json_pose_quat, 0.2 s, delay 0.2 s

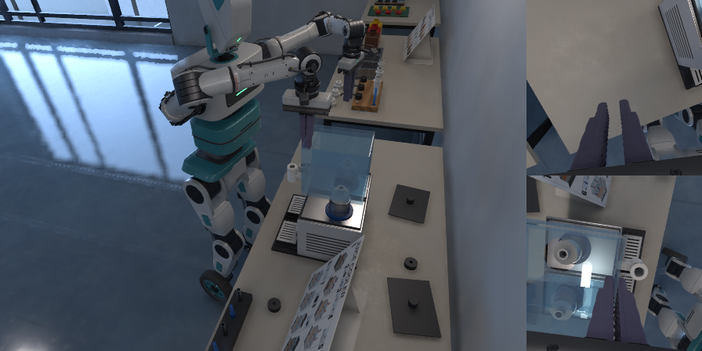R 480 -143 1163, 1 0 -100, -97 -26 0, 3. L 420 300 1100, 0 0 -100, 0 -100 0, 16. Base. Camera 922 -961 1809, -47 62 -63, 83 56 -6
{"right": {"position": [0.480, -0.143, 1.163], "rotation": [0.001, -0.793, 0.609, -0.003], "gripper": 0.003}, "left": {"position": [0.420, 0.300, 1.100], "rotation": [0.002, 1.000, -0.001, -0.002], "gripper": 0.016}, "base": [0.000, 0.000, 0.000]}

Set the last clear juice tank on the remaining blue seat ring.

{"right": {"position": [0.480, -0.143, 1.123], "rotation": [0.005, -0.793, 0.609, -0.005], "gripper": 0.000}}
